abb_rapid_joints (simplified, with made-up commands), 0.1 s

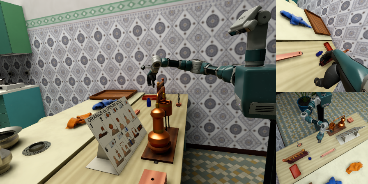R joints 100 47 -87 80 54 -98 75, 651 -340 269, -3 -10 -99, 64 -77 6, 57, tips 15 11 124, 24 83 125, 6 83 125, -10 40 66, -22 39 60. Torso joints 612. Base. Camera 276 865 502, 37 -90 -22, -93 -37 -7
MoveAbsJ [99.9,47.3,-87.1,79.6,53.6,-97.8,74.6], v10, fine, tool0;
g_MoveTo 57.3;
Set_thumb [14.9,10.6,124.0];
Set_index [23.9,82.7,125.2];
Set_middle [6.3,83.1,125.3];
Set_ring [-9.6,40.2,65.8];
Set_little [-21.6,39.2,59.6];
Set_torso [611.7];
Set_base [0.0,0.0,0.0];

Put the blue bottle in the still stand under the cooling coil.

MoveAbsJ [100.0,47.3,-87.1,79.7,53.6,-98.0,74.7], v300, fine, tool0;
g_MoveTo 57.1;
Set_thumb [14.9,10.7,124.1];
Set_index [24.1,82.8,125.6];
Set_middle [6.4,83.2,125.5];
Set_ring [-9.6,40.2,65.9];
Set_little [-21.0,38.9,59.2];
Set_base [14.7,-40.3,0.1];
